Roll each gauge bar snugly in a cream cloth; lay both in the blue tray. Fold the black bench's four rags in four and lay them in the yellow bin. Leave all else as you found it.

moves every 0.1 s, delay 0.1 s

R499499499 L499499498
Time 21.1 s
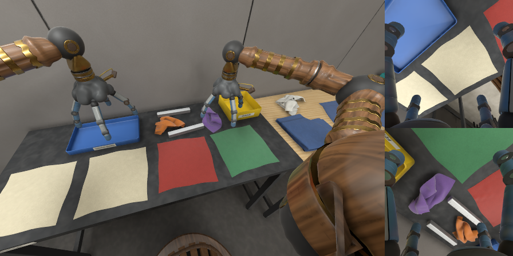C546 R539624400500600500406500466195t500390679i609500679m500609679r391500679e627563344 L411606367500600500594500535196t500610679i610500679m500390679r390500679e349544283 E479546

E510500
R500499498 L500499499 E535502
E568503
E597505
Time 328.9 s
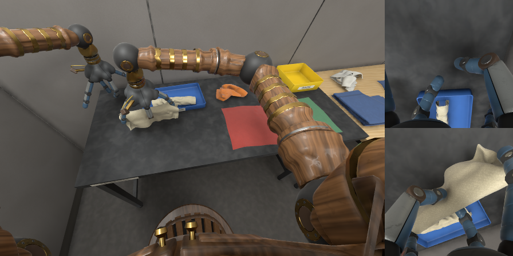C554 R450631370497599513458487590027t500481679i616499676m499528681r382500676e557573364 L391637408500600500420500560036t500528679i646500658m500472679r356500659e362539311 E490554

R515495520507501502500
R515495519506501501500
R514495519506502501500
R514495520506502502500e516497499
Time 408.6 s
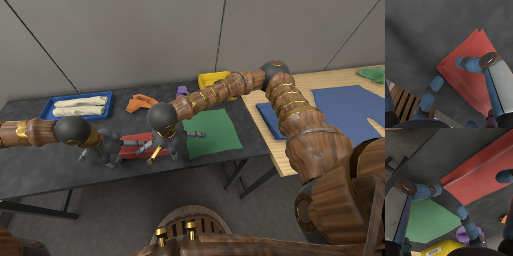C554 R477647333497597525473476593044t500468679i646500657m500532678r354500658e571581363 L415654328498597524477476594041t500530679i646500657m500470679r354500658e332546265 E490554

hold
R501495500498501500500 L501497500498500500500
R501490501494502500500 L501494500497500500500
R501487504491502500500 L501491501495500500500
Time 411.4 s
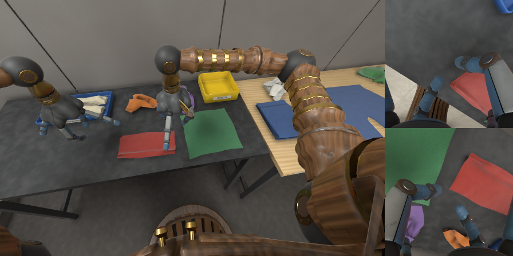C554 R482630355500600500402500518044t500468679i646500657m500532678r354500658e586571361 L383632343500600500484500599041t500530679i646500657m500470679r354500658e334530256 E490554

hold
hold
hold
R495502497500499500500
R488505494500497500500
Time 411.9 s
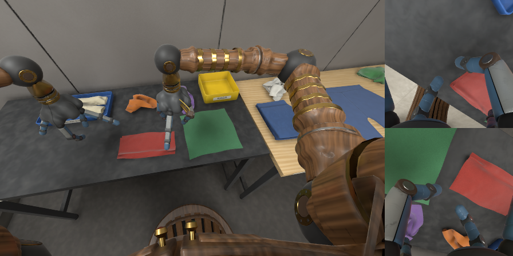C554 R482630355500600500402500518044t500468679i646500657m500532678r354500658e586571361 L383632343500600500484500599041t500530679i646500657m500470679r354500658e334530256 E490554

R480507492501496500500
R475509491501495500500
R472511489500493500500
R470512489500493500500e468505504
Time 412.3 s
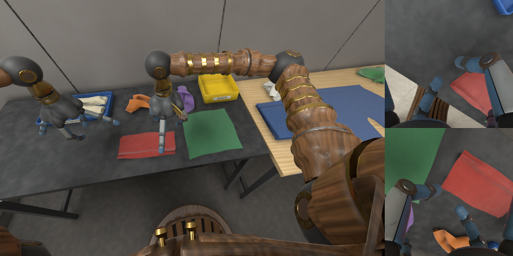C554 R473634352500600500401500512044t500468679i646500657m500532678r354500658e576573363 L383632343500600500484500599041t500530679i646500657m500470679r354500658e334530256 E490554

R469512489500493501500e468503503
R469512488500493501500
R469511488501493501500
R469512488501493501500
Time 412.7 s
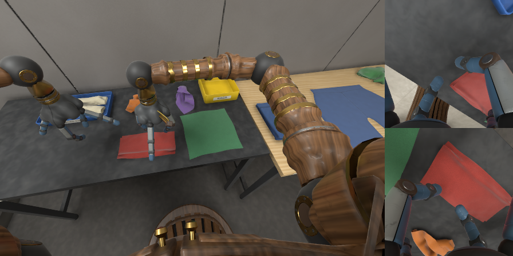C554 R458640347500600500400500500044t500468679i646500657m500532678r354500658e558575365 L383632343500600500484500599041t500530679i646500657m500470679r354500658e334530256 E490554

R471515489500494501500
R475518490500494501500
R485520494e482509497
R495520497e493508498
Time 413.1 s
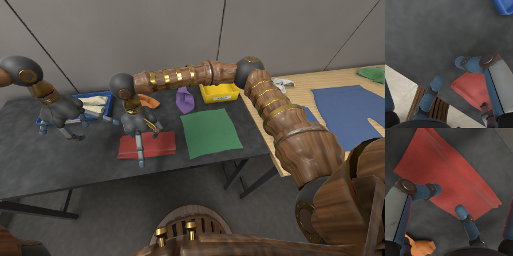C554 R445648343500600500401500490044t500468679i646500657m500532679r354500658e547580364 L383632343500600500484500599041t500530679i646500657m500470679r354500658e334529256 E490554

R500516498
R501511499
R501505500
hold
